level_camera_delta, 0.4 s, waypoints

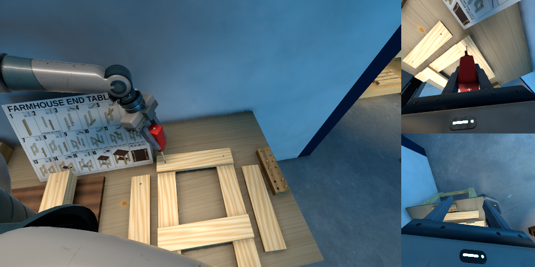R 512 430 191, 0 100 0, -12 0 -99, 94. L -149 584 406, 29 95 -10, 33 0 94, 42. Base. Head 19 53. Camera 801, 0 80 60, 100 0 0

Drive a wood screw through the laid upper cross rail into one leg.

R500500500500500500500 L501503498500500500490 B500500500
